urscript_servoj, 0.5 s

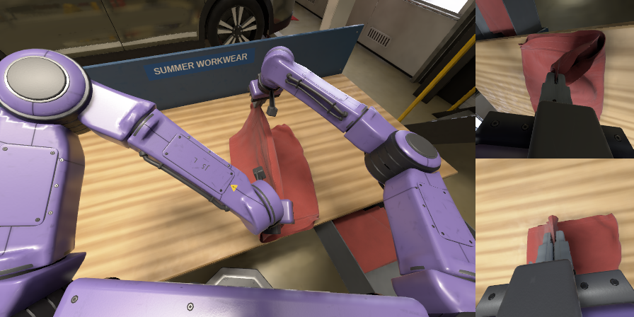R joints 86 17 103 67 -85 -88 55, 687 -39 1032, 44 17 -88, 35 -94 0, 6. L joints 118 8 68 128 -90 -56 -37, 302 -100 962, 24 -37 -90, 6 93 -36, 4. Torso joints 766. Base. Head 3 54. Camera 123 4 1472, 58 3 -81, 5 -100 0
servoj([1.4966, 0.2946, 1.7994, 1.1612, -1.4920, -1.5437, 0.9523]) # right
rq_move(238) # right
servoj([2.0672, 0.1413, 1.1897, 2.2420, -1.5782, -0.9761, -0.6501]) # left
rq_move(245) # left
set_torso([0.766])
set_base([0.000, 0.000, 0.0000])
set_head([0.0505, 0.9488])

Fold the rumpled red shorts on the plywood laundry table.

servoj([1.4589, 0.3922, 1.8050, 1.1851, -1.5325, -1.4528, 0.8484]) # right
rq_move(243) # right
servoj([2.0157, 0.0092, 1.1916, 2.0637, -1.5521, -0.9620, -1.0047]) # left
rq_move(240) # left
set_base([0.000, 0.000, -0.0003])
